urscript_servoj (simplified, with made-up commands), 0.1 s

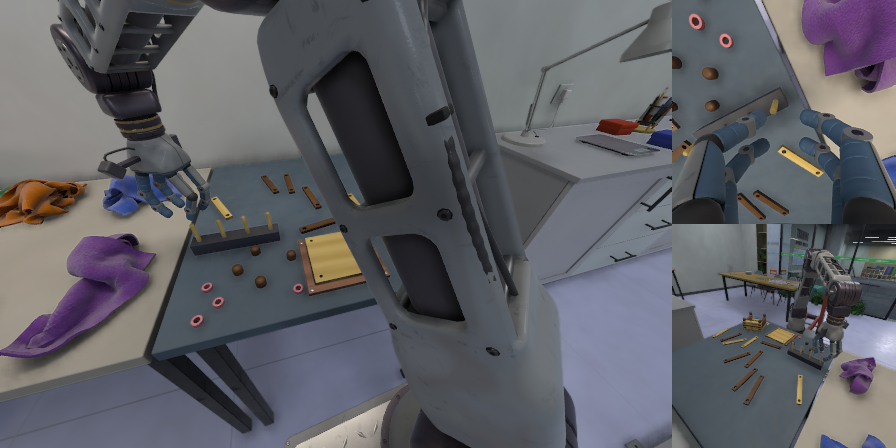R joints -34 25 84 0 71 -26, 805 327 106, 0 -1 -100, 50 86 0, 36, tips 18 -26 147, 18 26 146, -18 26 146, -18 -26 146. Torso joints 192. Base. Head -20 39. Camera 330 161 375, 73 -27 -63, -34 -94 0
servoj([-0.5959, 0.4391, 1.4578, -0.0068, 1.2448, -0.4469])
rq_move(182)
set_thumb([0.018, -0.026, 0.147])
set_index([0.018, 0.026, 0.146])
set_middle([-0.018, 0.026, 0.146])
set_ring([-0.018, -0.026, 0.146])
set_torso([0.192])
set_base([0.000, 0.000, 0.0000])
set_head([-0.3500, 0.6789])

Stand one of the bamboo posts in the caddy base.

servoj([-0.5876, 0.4275, 1.4950, -0.0068, 1.2192, -0.4551])
rq_move(189)
set_thumb([0.018, -0.023, 0.146])
set_index([0.018, 0.023, 0.146])
set_middle([-0.018, 0.023, 0.146])
set_ring([-0.018, -0.023, 0.146])
